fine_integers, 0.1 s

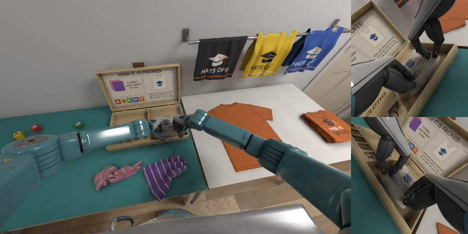R 535 -68 822, 0 10 -99, 91 40 4, 1, tips 16 40 123, 21 56 125, 4 55 125. L 528 34 822, 2 -10 -99, -96 27 -5, 0, tips 15 -40 123, 20 -55 126, 4 -52 124. Base. Head -7 50. Camera 122 -9 1431, 64 -7 -77, -12 -99 0
53458,-6830,82212,-16850,-25859,-1351,84,1597,3997,12325,2090,5633,12457,378,5529,12493,52834,3392,82182,18630,-24734,1412,0,1466,-4044,12338,1959,-5536,12552,388,-5187,12417,0,0,0,-1153,8737

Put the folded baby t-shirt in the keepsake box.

52981,-6954,82131,-16843,-25833,-1242,0,1598,4412,12185,2090,5333,12357,393,5403,12346,52326,3407,82144,18594,-24663,1172,0,1691,-5456,11785,2005,-4348,12063,409,-4923,12266,-3,17,0,-1159,8739
